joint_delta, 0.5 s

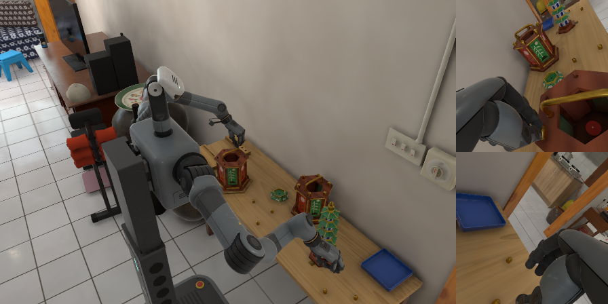R joints -17 82 -24 116 18 -65 111, 426 -506 165, 3 -4 -100, 51 -86 5, 38, tips 17 20 123, 26 74 125, 6 74 124, -13 40 67. L joints 46 82 -65 101 116 -38 -51, 544 302 207, 2 -4 -100, -49 87 -4, 0, tips 17 -42 124, 24 -53 125, 6 -51 124, -13 -41 61. Torso joints 778. Base. Camera -307 -1063 1345, 40 70 -59, 85 -53 -4

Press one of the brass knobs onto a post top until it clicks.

R503499498500500498499501t500500500i500500500m500499500r500500499 L495491499490499501493500t500497499i500503500m500501500r500500500 B500500500
